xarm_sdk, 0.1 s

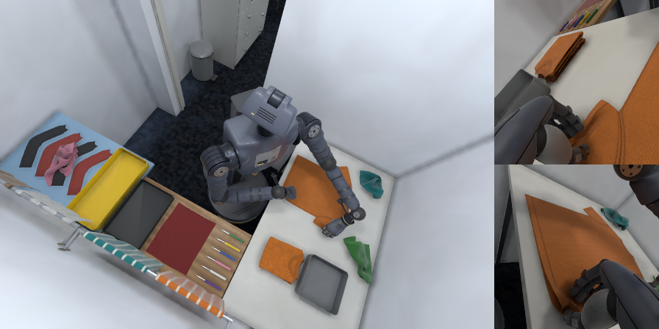R 258 151 797, 0 3 -100, 15 99 3, 21, tips 14 26 125, 21 63 125, 4 61 125, -12 62 122, -28 68 110. L 539 268 797, 1 -2 -100, -16 99 -3, 19, tips 15 -28 124, 21 -62 126, 4 -62 125, -12 -61 122, -28 -65 109. Base. Camera 394 -355 2085, -29 26 -92, 44 89 12
right.set_servo_cartesian([257.9, 150.6, 796.8, 178.2, 0.0, 171.2])
right.set_gripper_position(184)
right.move_thumb(14.4, 26.3, 125.0)
right.move_index(20.9, 63.1, 125.3)
right.move_middle(4.2, 60.9, 125.5)
right.move_ring(-12.4, 61.6, 121.9)
right.move_little(-28.0, 68.1, 109.6)
left.set_servo_cartesian([539.3, 268.1, 796.5, -178.5, 0.1, -170.7])
left.set_gripper_position(165)
left.move_thumb(15.0, -28.1, 124.3)
left.move_index(20.9, -61.7, 125.7)
left.move_middle(4.2, -61.8, 125.3)
left.move_ring(-12.4, -61.3, 121.8)
left.move_little(-27.9, -64.5, 109.4)
base.move(0.0, 0.0, 0.0)

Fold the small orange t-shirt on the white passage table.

right.set_servo_cartesian([258.9, 153.5, 794.2, 178.2, 0.0, 171.2])
right.set_gripper_position(88)
right.move_thumb(15.0, 33.2, 124.5)
right.move_index(20.9, 58.2, 125.3)
right.move_middle(4.1, 55.9, 125.5)
right.move_ring(-12.4, 55.6, 121.9)
right.move_little(-28.0, 62.1, 109.6)
left.set_servo_cartesian([539.7, 271.1, 794.3, -178.5, 0.1, -170.7])
left.set_gripper_position(87)
left.move_thumb(15.0, -32.5, 124.3)
left.move_index(20.9, -55.7, 125.7)
left.move_middle(4.2, -56.8, 125.3)
left.move_ring(-12.4, -56.3, 121.8)
left.move_little(-27.9, -58.6, 109.4)
base.move(-0.2, 0.0, 0.0)
